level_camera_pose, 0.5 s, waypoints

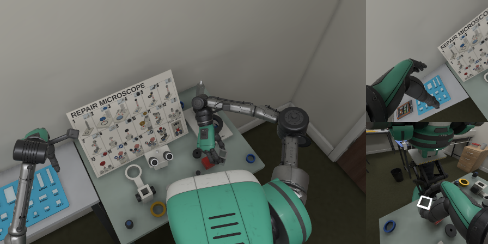R 166 1119 573, 54 82 -19, -31 -1 -95, 31, tips 15 22 124, 23 69 125, 6 69 125, -10 42 56, -22 42 51. L -380 888 458, 0 100 0, 48 0 -88, 96, tips 15 12 123, 21 -106 124, 4 -106 125, -13 -107 122, -28 -104 102. Base. Camera 1229, 2 84 54, 100 -2 0
R541780393554582481469499405031t500500500i500500500m500500500r500500500l500500500 L405722365500600500548500412096t500500500i500500500m500500500r500500500l500500500 B500500500

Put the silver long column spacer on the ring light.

R540769402544581463436499423016t502514497i499494499m500492498r500501500
